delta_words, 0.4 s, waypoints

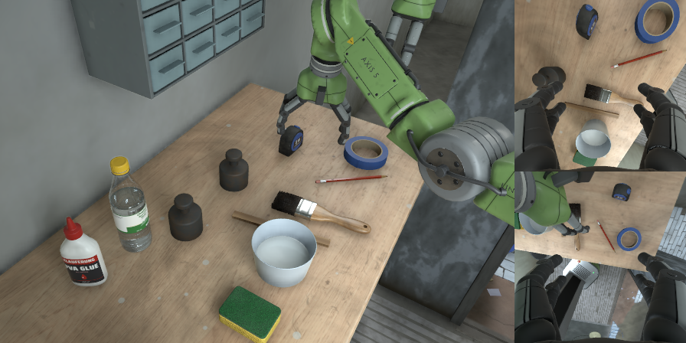R 275 365 766, -10 100 -2, 35 5 94, 111, tips 18 -63 147, 18 64 147, -18 64 147, -18 -64 147. L 133 512 739, -2 99 15, 98 5 -17, 110, tips 18 63 147, 18 -63 147, -18 -63 147, -18 63 147. Camera 1581, 2 65 76, 100 -3 0

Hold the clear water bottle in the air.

R down 1 near 1 tipnear 4 cw 36 tipright 1 close 25t500510500i500482500m500482500r500518500 L left 82 down 14 near 71 tipaway 16 ccw 5 tipleft 12 close 19t500491500i500510500m500510500r500490500
